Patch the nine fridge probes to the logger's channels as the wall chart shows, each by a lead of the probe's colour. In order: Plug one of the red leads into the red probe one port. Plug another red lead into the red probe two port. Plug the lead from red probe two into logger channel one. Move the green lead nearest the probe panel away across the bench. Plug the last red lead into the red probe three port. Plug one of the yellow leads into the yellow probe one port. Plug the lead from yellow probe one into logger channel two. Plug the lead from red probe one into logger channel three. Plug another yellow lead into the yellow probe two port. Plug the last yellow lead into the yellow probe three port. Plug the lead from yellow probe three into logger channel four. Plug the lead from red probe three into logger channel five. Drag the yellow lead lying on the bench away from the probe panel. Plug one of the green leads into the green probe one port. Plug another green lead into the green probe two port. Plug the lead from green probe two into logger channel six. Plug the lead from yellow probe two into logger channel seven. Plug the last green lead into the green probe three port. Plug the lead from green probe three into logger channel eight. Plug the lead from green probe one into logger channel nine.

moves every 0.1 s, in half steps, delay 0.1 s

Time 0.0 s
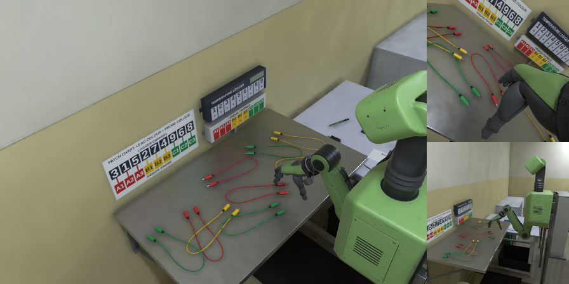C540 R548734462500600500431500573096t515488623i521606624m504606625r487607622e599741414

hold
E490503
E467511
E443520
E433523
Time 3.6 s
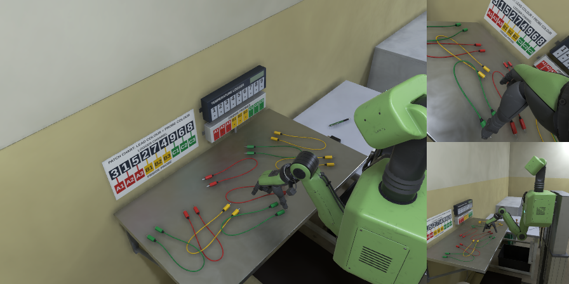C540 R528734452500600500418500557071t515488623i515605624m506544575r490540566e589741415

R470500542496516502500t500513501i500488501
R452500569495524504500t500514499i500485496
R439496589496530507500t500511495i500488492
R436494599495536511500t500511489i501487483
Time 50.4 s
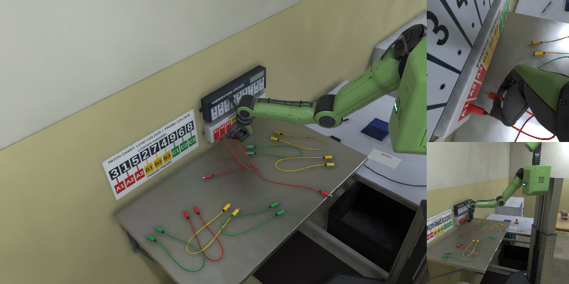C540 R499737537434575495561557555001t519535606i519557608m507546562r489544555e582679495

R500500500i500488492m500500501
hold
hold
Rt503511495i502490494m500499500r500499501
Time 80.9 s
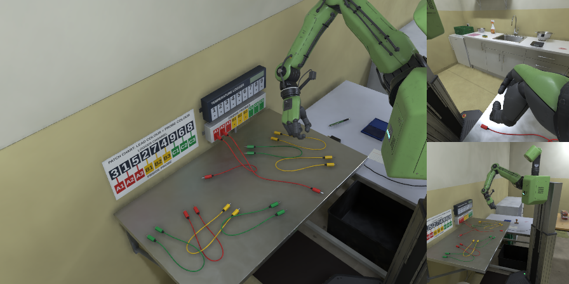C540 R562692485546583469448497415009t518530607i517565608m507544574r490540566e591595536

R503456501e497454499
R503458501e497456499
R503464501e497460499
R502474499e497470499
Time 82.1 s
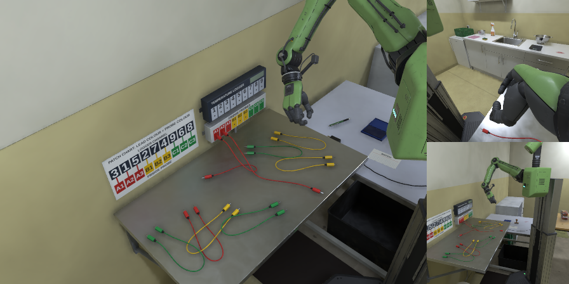C540 R562681484545584470448497415009t518530607i517565608m507544574r490540566e590584536

B500500541
B500500554
B500500563
B500500570
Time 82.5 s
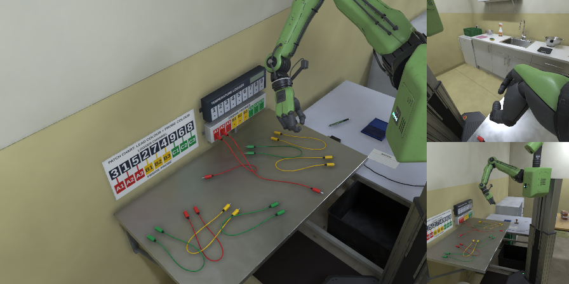C540 R553681474549584476461497408009t518530607i517565608m507544574r490540566e573584528

R501498497500498500500 B500500575
B500500576
R499500498 B500500573
B500500567
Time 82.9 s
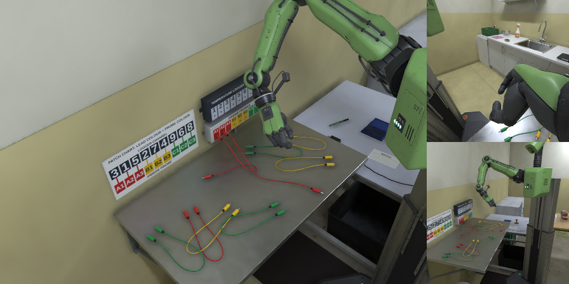C540 R543681456553584488483497402009t518530607i517565608m507544574r490540566e550584513

B500500558
B500500547
B500500533
B500500518
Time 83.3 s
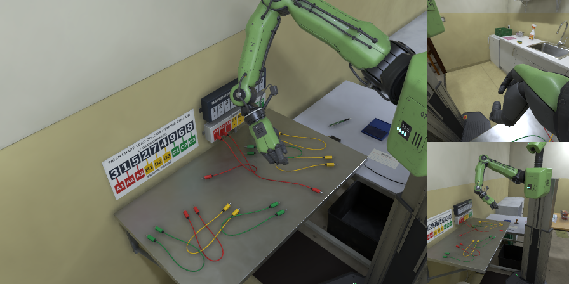C540 R538681442555584496497497400009t518530607i517565608m507544574r490540566e538584500

hold
R500500502500502500500
hold
hold
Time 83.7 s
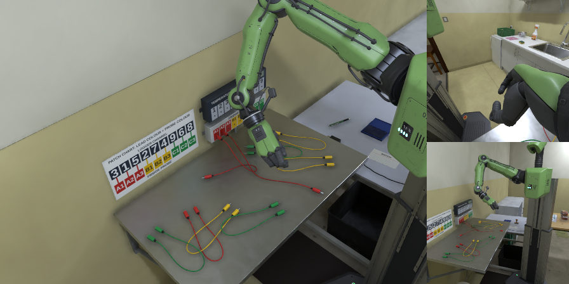C540 R538681442555584496497497400009t518530607i517565608m507544574r490540566e537585500

hold
R498522500498508506500
R498548502496516512500
R498576510497528518500
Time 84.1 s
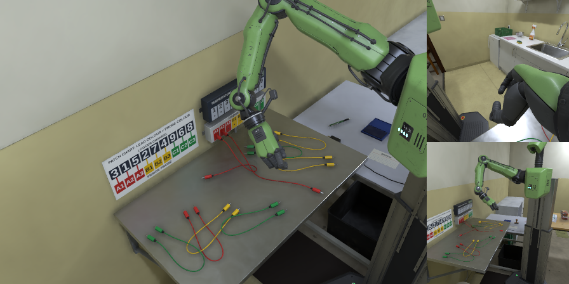C540 R538686442551586492492496400009t518530607i517565608m507544574r490540566e538588503

R499596518499536524500
R505608530505542528500
R511608540513544530500
R518602549519542529500
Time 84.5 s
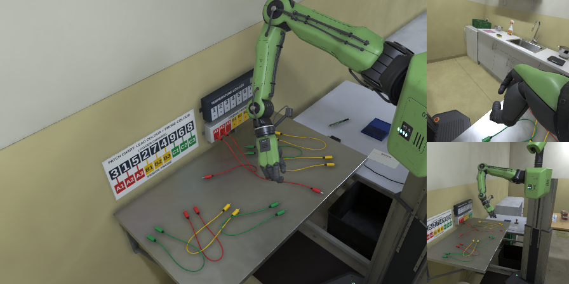C540 R538707447531594483465495407009t518530607i517565608m507544574r490540566e546606517

R526592561525540529500
R533582569533536529500
R541570575539530527500
R547556576545524524500
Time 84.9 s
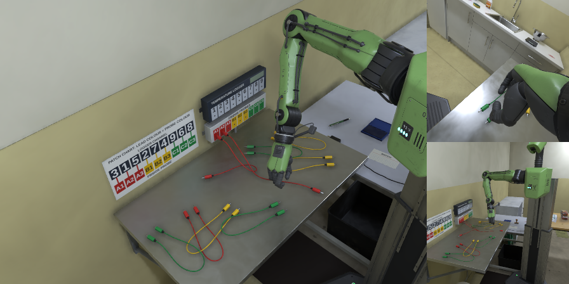C540 R544725462508600499442504419009t518530607i517565608m507544574r490540566e566622530

R555542576549518520500
R569534574551512514500
R577532567548508506500
R574540549530502501500
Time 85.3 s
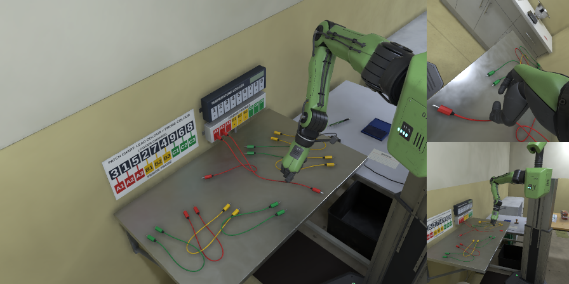C540 R557733479499595532432523430009t518530607i517565608m507544574r490540566e595636535

R561548528510496500500
R538544511498494500500
R516532501492496502500
R502516498492498502500
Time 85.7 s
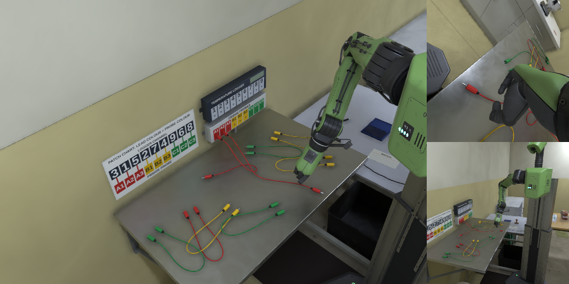C540 R566742482497594535434524429009t518530607i517565608m507544574r490540566e614645531

R500504498496500500500
R500500500
hold
R502502498498500500500
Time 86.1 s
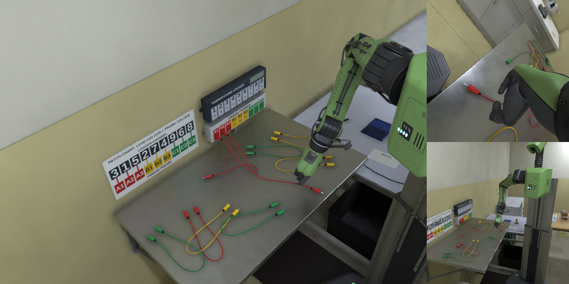C540 R566743482497594533434523428009t518530607i517565608m507544574r490540566e614645531

R510510492494496502500
R521522483488494506500
R527532479482494511500
R527534479479494515500
